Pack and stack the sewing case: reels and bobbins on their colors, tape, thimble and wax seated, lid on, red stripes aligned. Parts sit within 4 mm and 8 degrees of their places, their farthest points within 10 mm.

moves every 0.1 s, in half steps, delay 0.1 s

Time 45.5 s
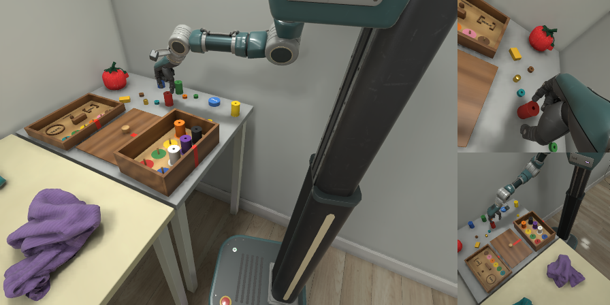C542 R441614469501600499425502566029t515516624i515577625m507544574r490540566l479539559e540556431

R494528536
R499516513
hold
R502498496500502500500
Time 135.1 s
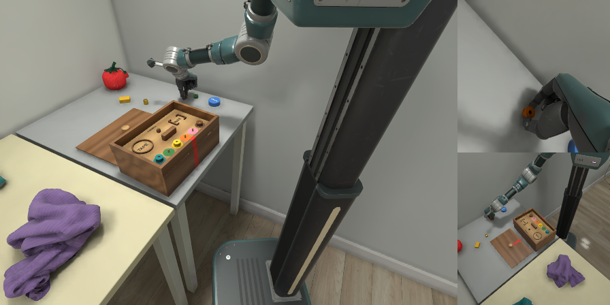C542 R455633491501600500520499598009t515528624i515561626m506544574r490540566l479539559e519555429

R502482496i502489496m500500497r500500497l501500497
R503460493t501513497i502488496m500500497r500500497l501500498
R506436474500496500500m500500497r500500497l500500498
R510422450500490500500m500500497r500500497l500500498
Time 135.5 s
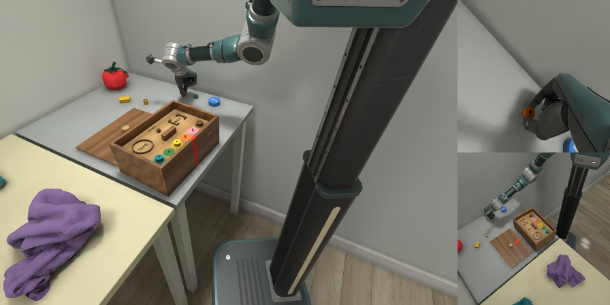C542 R455629490502600500520499598008t515530624i516560625m506544570r490540562l479539556e521555429

R511422425500486500500e563496493
R514432408500484500500t501512497m500500497r500500497l500501498e563496489
R516444398498482499500
R515450394498480499500
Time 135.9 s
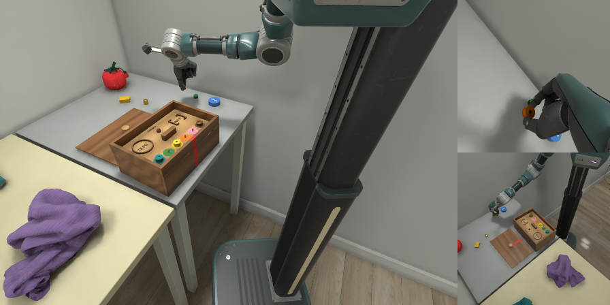C542 R458614475501600500510499600007t515530624i516560626m506544567r490540559l479540553e533555427

R515456389500480500500m500500497r500501498l500501498
R516460388500480500500e547498476
R516466388498480499500e541496480
R516470388498480499500m500501498r499502499l500501499e537498478
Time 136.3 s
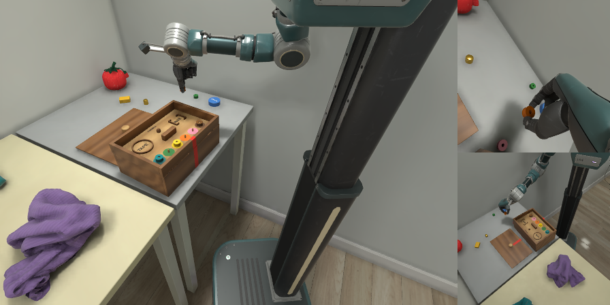C542 R461605453501600500496500600008t515530624i516560626m507544564r491541557l478541551e544555422

R517476386498478499500e532500474
R517478384500478500500e528500473
R517484384500478500500e525500471
R517490386500480500500e520502472
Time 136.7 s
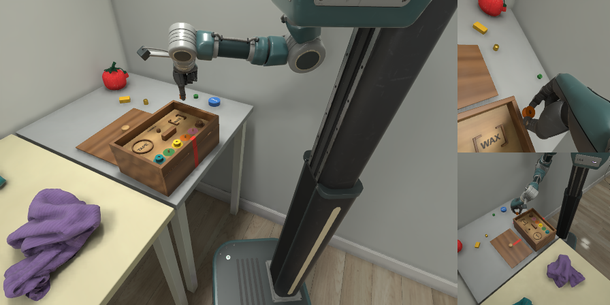C542 R464599429501600500480500598008t515530624i516560626m507545562r490542556l478542550e551555417

R515496385498480499500e517504470
R515504385498478499500e514504467
R516520388498480499500e514504467
R515534400500482500500e510504470
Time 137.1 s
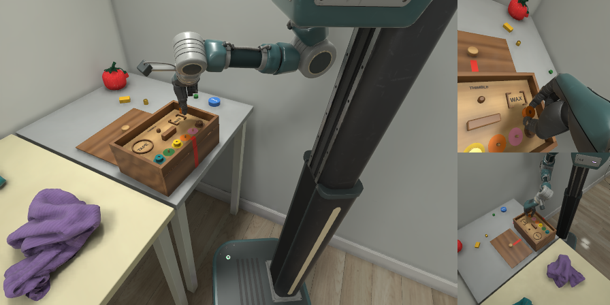C542 R468599406501600500466500594008t515530624i516560626m507545562r490542556l478542550e555555410

R511544431500488500500e505502483
R504546463500492500500e498500504
R501532487e495500513
hold
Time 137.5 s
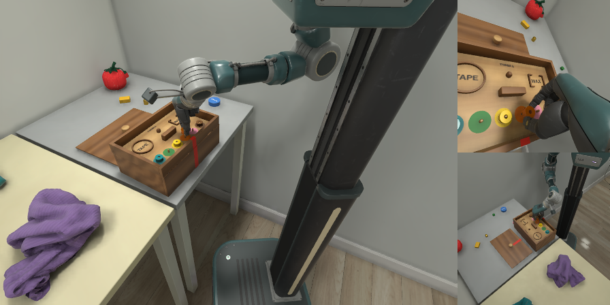C542 R470608393501600501458500591008t515530624i516560626m507545562r490542556l478542550e556556406

hold
hold
hold
R500502500
R499504502
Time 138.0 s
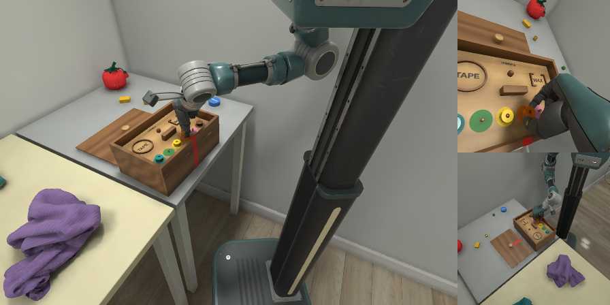C542 R470608393501600500458500591008t515530624i516560626m507545562r490542556l478542550e555556407

R499508502
R500510500
R501512498
R501512498
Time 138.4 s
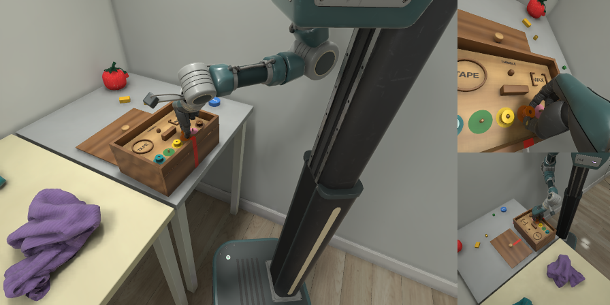C542 R470610394501600500458500591008t515530624i516560626m507545562r490542556l478542550e555556407

R501508498
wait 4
R499500497
hold
R499502497
hold
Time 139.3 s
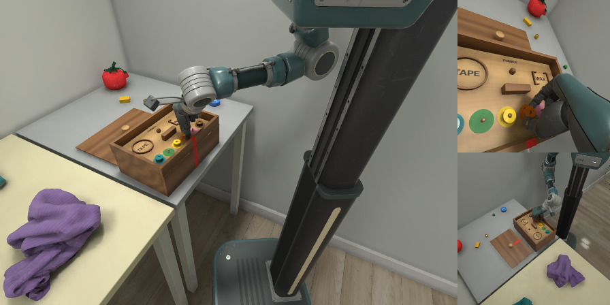C542 R470611394501600500458500591008t515530624i516560626m507545562r490542556l478542550e555556407

R499500497t502512496r500501500
hold
Rt501508498i501493498
Rt500501500i500499500r500499500
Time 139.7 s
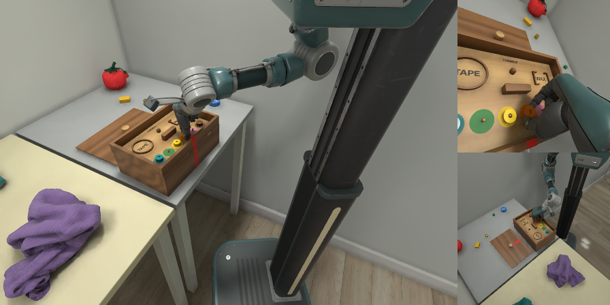C542 R470612394501600500458500591008t516530624i515561626m507545562r490543556l478542550e555556407

R499502497t499499500i500501500
Rt500498500i500501500
Rt500498500i500501499
Rt500497500i500502499
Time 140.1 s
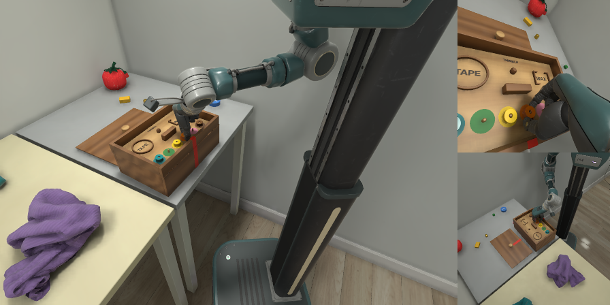C542 R470612394501600500458500591011t515528624i515563626m507545562r490542556l478542550e555556407

Rt500495500i500508499m500499503r500499502l500499502
Rt500496500i500506500m500500504r500499504l501498505
R501496498t500499500m500499508l500499504
R502480501m500498508r500499506l501498504
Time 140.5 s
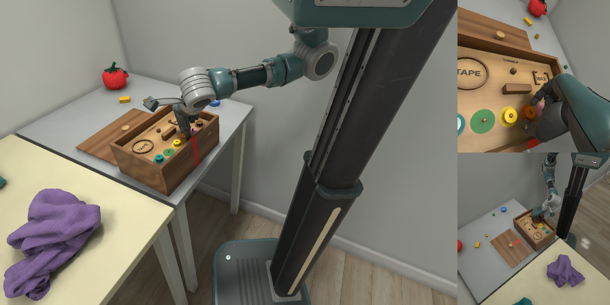C542 R470612394501600500458500591018t515524624i515569625m507545565r490541559l478540554e555556407

R501462509500502500500t500499500i500501500m500499507l501499504
R500450537500508500500m500499503r500499504l501499504e502494520
R498450568500514500500m500501502r500500502e502490533
R498464594500518500500r500500502e504486538
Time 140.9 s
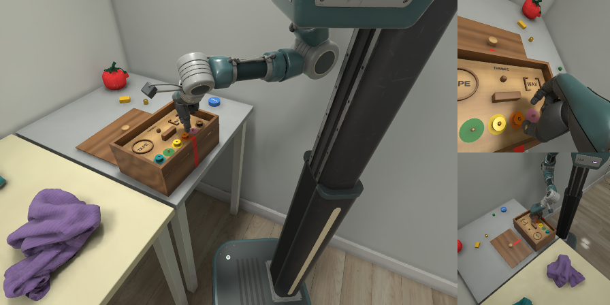C542 R470604399501600500462500592018t515523624i515570625m507543573r490540564l479539558e555556408

R498480605500520500500l500500501e505486536
R498492610502522501500e501486535
R498498611502522501500e499488534
R499504612500522500500e496488531
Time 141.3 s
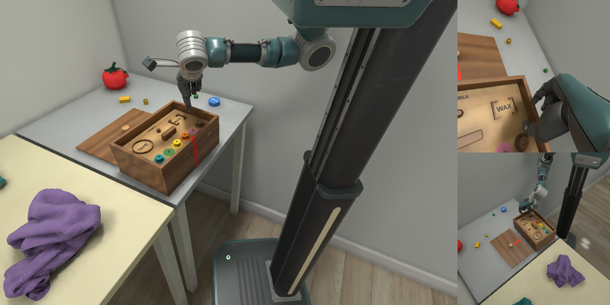C542 R469600421501600500476500597019t515523624i515570625m507544574r490540566l479539559e556553416

R499510612501522498500e490492529
R498514610503522499500e487494527
R497518609502522501500e482496527
R498522610500522500500e479496526
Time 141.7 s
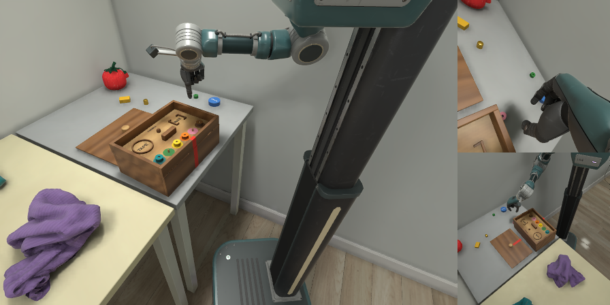C542 R468603445501600500491500600019t515523624i515570625m507544574r490540566l479539560e554551422

R499526608500520500500e472498525
R498530605502520501500e469500524
R498536605502520501500e462502523
R499540603502520501500e455502525
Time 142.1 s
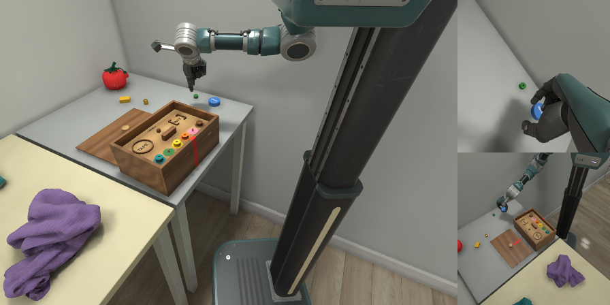C542 R468609467501600499506501600019t515523624i515570625m507544574r490540566l479539560e549551427

R500548600502520501500e452502523
R500556591502518501500e446504521
R499562575500516500500
R501560546
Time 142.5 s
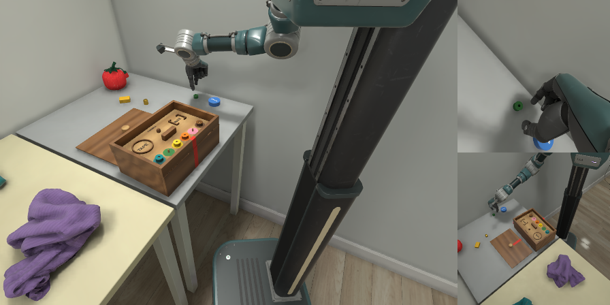C542 R467620488501600499520501598019t515523624i515570625m507544574r490540566l479539560e539551431

R501550518503504499500
R501528503
hold
hold
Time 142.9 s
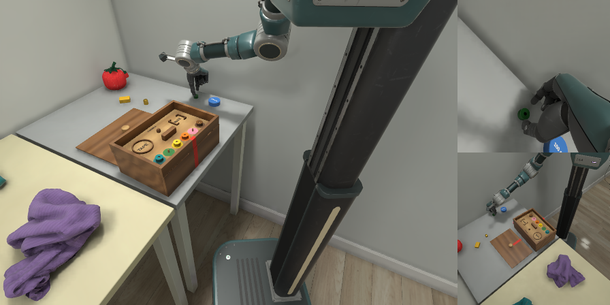C542 R467628492502600500523500597019t515523624i515570625m507544574r490540566l479539560e532553431

R502502496
R502510496
R500520496t500502500i500498500
R499522497t500505500i500496500
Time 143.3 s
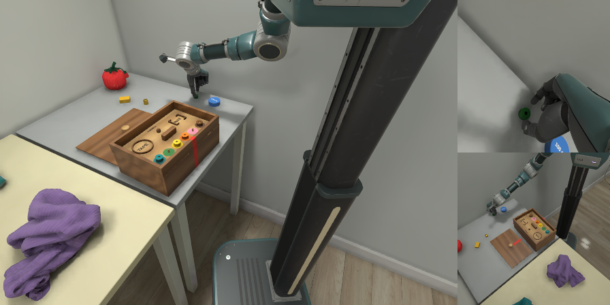C542 R468630492502600500523500597019t515523624i515570625m507544574r490540566l479539560e532553431

R501520498
R501512498t500504500i500496500
R501508498t500504500i500496500
Ri500496500
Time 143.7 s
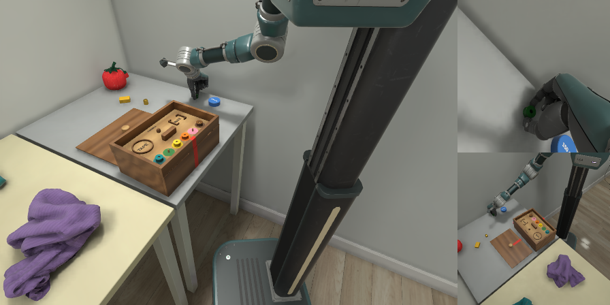C542 R467634492502600500523500597012t515528624i515566625m507544574r490540566l479539560e530554430

Rt500504500i500495500
Rt500504500i500495500
Rt500501500i500496500
R502500494t500503499i501495498
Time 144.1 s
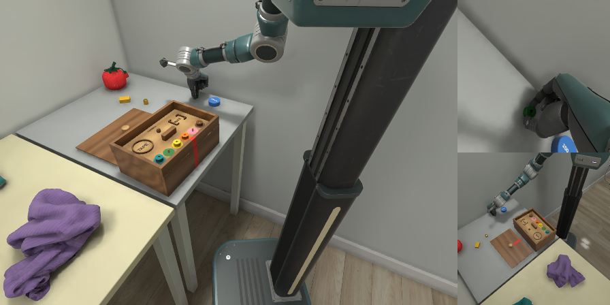C542 R467633492502600501523499597008t515531625i515564626m507544574r490540566l479539560e529554430

R504486495t501508498i502491497m500500497r500500498l500501498
R503464493t501512496i502489496r500500497l501500497
R498438478499496502500m500500497l501501497
R497426454499492502500m500500497r500500497l501501497e542490502
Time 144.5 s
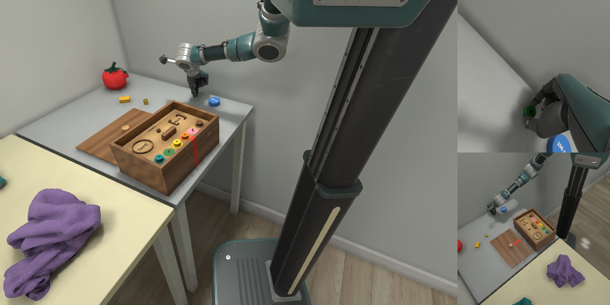C542 R467629491501600500523500597007t515531624i516562625m507544571r490540564l479539557e531553430

R496428429500490500500t501511497i501489497m500500497r500500497e547492496
R494436413500488500500m500500497l500500498e541496489
R494444403500486500500m500500497r500500497l500500498e537500483
R494450398498484499500
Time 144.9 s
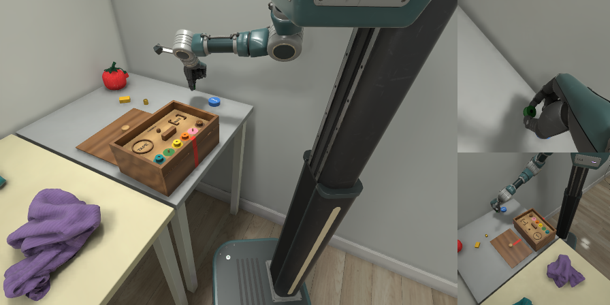C542 R466615477501600500515500599007t515532624i515562625m507544568r490540561l479540555e541552429

R493458396498484499500m500500497r500501497l500501498
R491462395500484500500
R492466393500482500500m500500497l500501498e515504478
R493470391498482499500m500501498r500501499e512504481
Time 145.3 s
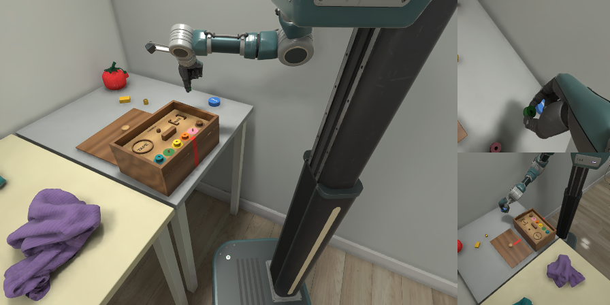C542 R465606456501600500504500600007t515532624i515562625m507544565r490541558l478541552e547553424

R493474391498484499500e506508481
R493476391500484500500e499512476
R493478391500482500500r499501499e496512472
R493482389500482500500e492514471
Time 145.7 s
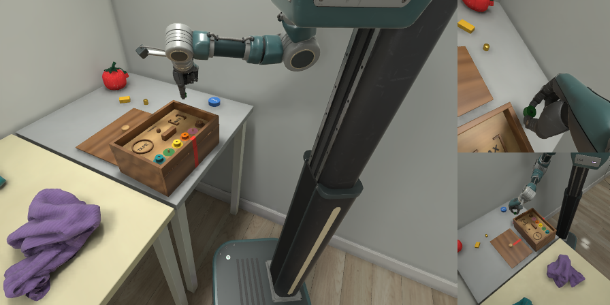C542 R464601433501600500491500600007t515532624i515562625m507545563r490542557l478541551e548555419

R492486389498484499500e489516469
R492490389498484499500e484516465
R492494389500482500500e483516463
R492498389500482500500e482516460
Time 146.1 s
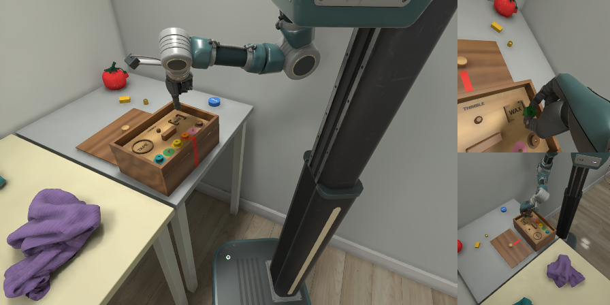C542 R462598411501600500479500598007t515532624i515562625m507545563r490542556l478542551e546558412

R492504389500482500500e481518458
R493512389500482500500e481516456
R495526396500484500500e483514456
R494536409498486499500e486510460
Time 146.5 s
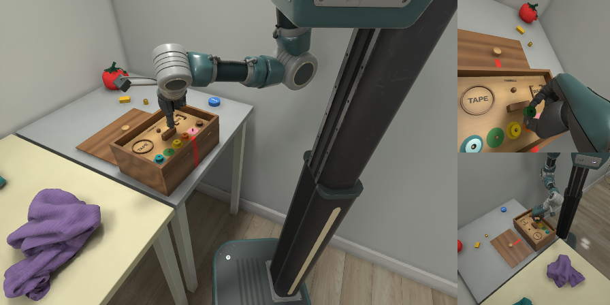C542 R461599388501600501466499594007t515532624i515562625m507545563r490542556l478542551e542561403

R497546438498490499500e494504474
R498546467e498502488
R500530489
hold
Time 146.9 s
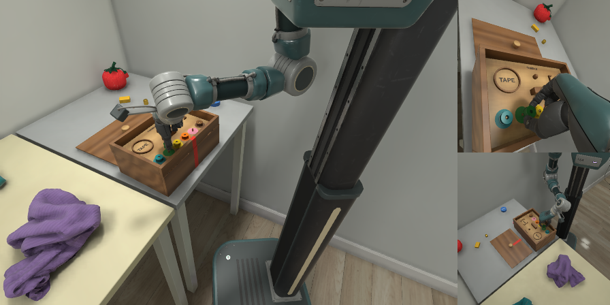C542 R460608377501600501461500592007t515532624i515562625m507545563r490542556l478542551e540563397

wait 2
R501500498
R500502500
R500506500
R500510500
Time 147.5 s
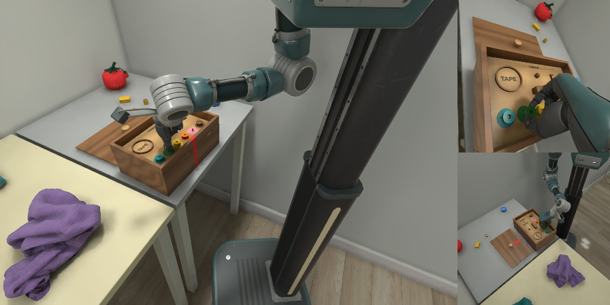C542 R460609377501600500461500592007t515532624i515562625m507545563r490542556l478542551e540563397

R501512498
R501512498
R501510498
R501508498
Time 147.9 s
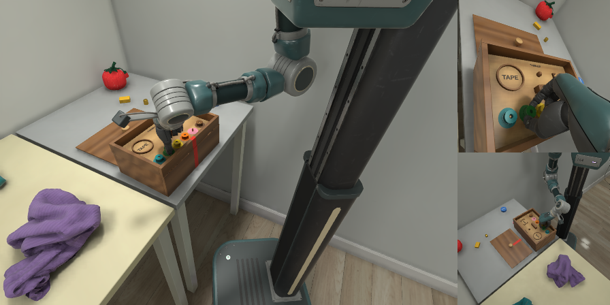C542 R460611377501600500461500592007t515532624i515562625m507545563r490542556l478542551e540563397

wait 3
Rt500507498i501493498
R501500498t500501500i500499500
Rt500499500i500501500
Rt500499500i500501500
Rt500498500i500502500
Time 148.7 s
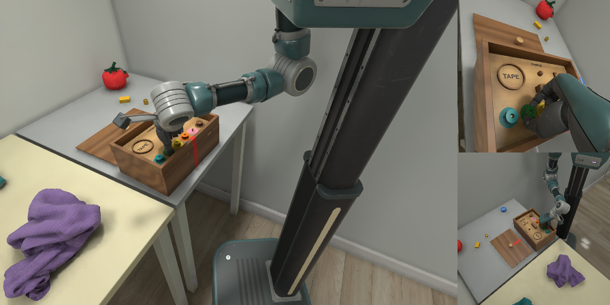C542 R460612377501600500461500592009t515530624i515563626m507545563r490542556l478542551e540563397

Rt500498500i500503500
Rt500495500i500506500m500499503r500499502l500499501
Rt500496500i500505500m500498504r500499504l501497503
Ri500503500m499500506l501498505
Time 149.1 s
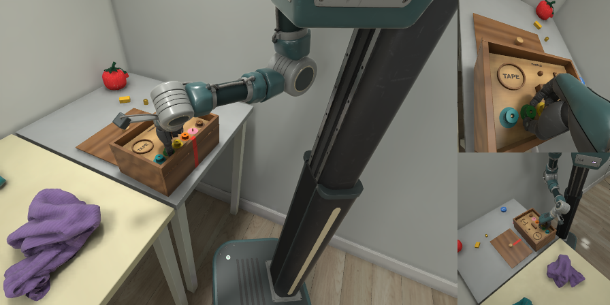C542 R460612377501600500461500592013t515528624i515566626m507545564r490542556l478541551e540563397

R503498499m499500506r500499506l500499503
R502484501m499500506l500500502
R501468507t500498500i499501500m500499504r500499505l500500502
R504458532502496501500m500500502r500500502
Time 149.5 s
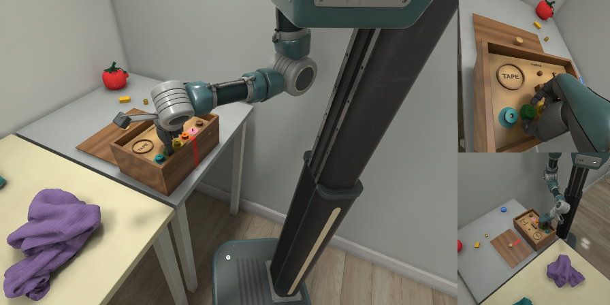C542 R460611377501600500461500592017t515525624i515570626m506544571r490540563l478539556e541563397

R507458563502494501500m500500502r500500502l501500502
R509464588500492500500l501500502e523478576
R509472599500490500500e525470588
R510480603500488500500l500500502e530462590
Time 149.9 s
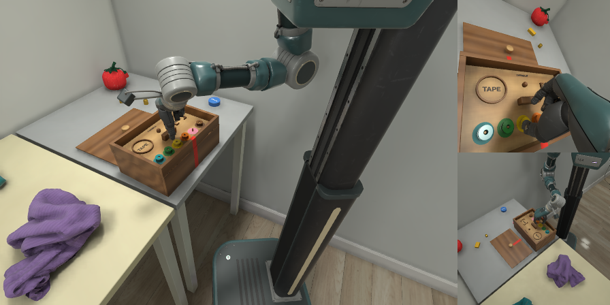C542 R461603389501600500458500591019t515523624i515571626m506543574r490540566l479539558e544560406

R510484603500488500500l500500501e532454585
R510488603500488500500i500499500e533448583
R510494603502490501500e532442580
R510500603502490501500
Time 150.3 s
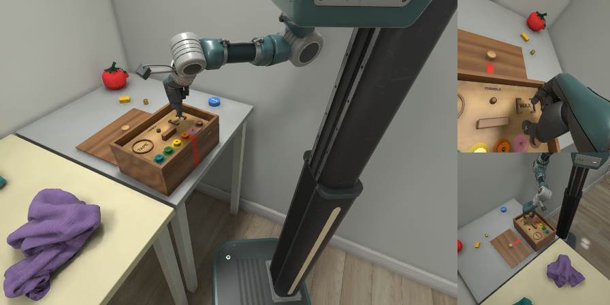C542 R463600411501600500451501587019t515523624i515571626m506543574r490540566l479539559e550551424

R510504603500488500500
R510512603500488500500
R510524597502490501500e520442551
R506552570502494501500e508470527
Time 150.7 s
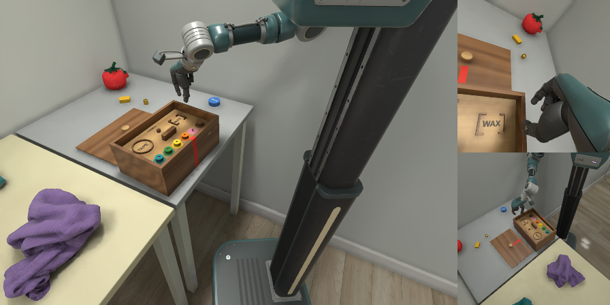C542 R464601433501600499444501583019t515523624i515571626m506543574r490540566l479539559e556539438

R504578538500496500500e496502500
R502596512e489528478
R500596500e486536471
R500582496e486534471
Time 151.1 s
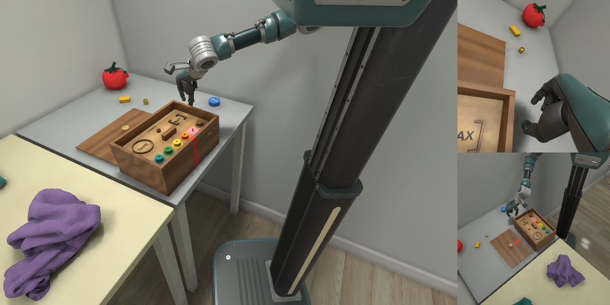C542 R465615443502600499441501581019t515523624i515571626m506543574r490540566l479539559e556537440

R501560498e488524478
R501532498e494514489
Re497504497
hold
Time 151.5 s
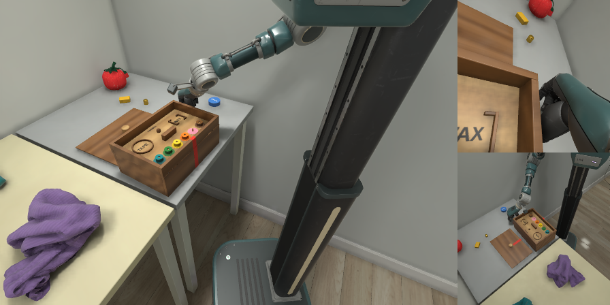C542 R466628443502600500441501581019t515523624i515571626m506543574r490540566l479539559e554543435

R501500498
hold
hold
R499508497
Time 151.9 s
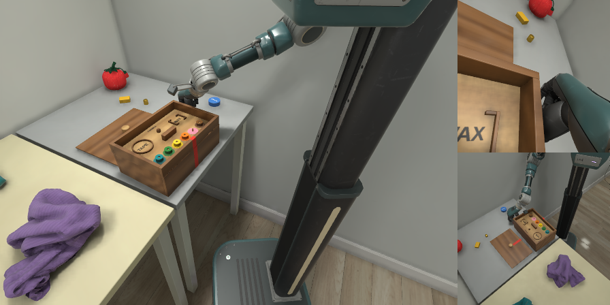C542 R466629443501600500441501581019t515523624i515571626m506543574r490540566l479539559e554543435

R499520497t500502500i500496500
R501524498t500504500i500494500
R501520498t500504500i500493499
R501514498t500504500i500493499
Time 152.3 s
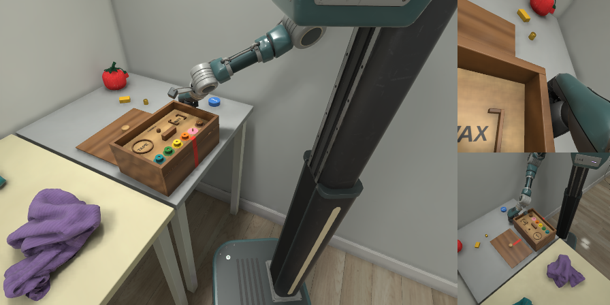C542 R465632443501600500441501581016t515525624i515568626m506543574r490540566l479539559e553544434

R499508497t500504500i500494500
Rt500504500i500496500
R501502498t501500500i500501500
Rt501504499i501496499m500500499r500500499l500500499
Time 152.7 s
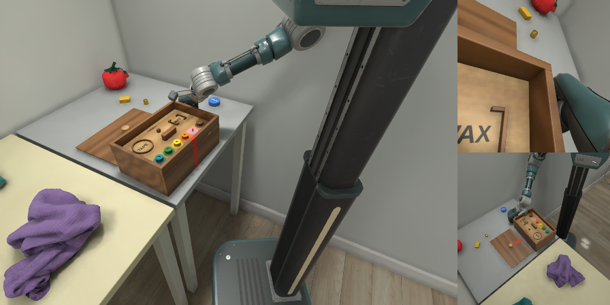C542 R465634443501600500441501581009t515529625i515562626m506543574r490540566l479539559e552545433

Rt501508497i501492497m500500497r500500497l501500498
Rt501511497i502489497l501500497
Rm500500497r500500497e506508485
Rt501511498m500500497r500500497l501501497e513518464
